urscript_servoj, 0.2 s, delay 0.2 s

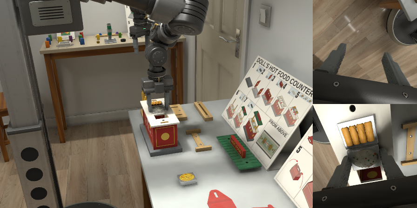R joints 72 16 -116 107 -66 -26 92, 372 -126 139, 0 0 -100, 100 -4 0, 53. L joints 89 48 -117 117 -65 -13 -80, 417 329 241, 0 0 -100, -83 -56 0, 68. Torso joints 943. Base. Camera 92 -1252 691, 21 88 -42, 97 -25 -4
servoj([1.2508, 0.2756, -2.0172, 1.8695, -1.1436, -0.4469, 1.6054]) # right
rq_move(132) # right
servoj([1.5500, 0.8458, -2.0473, 2.0451, -1.1323, -0.2282, -1.3913]) # left
rq_move(97) # left
set_torso([0.943])
set_base([0.000, 0.000, 0.0000])

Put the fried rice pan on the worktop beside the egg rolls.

servoj([1.2506, 0.2762, -2.0162, 1.8678, -1.1430, -0.4448, 1.6027]) # right
rq_move(97) # right
set_base([0.000, 0.000, 0.0002])
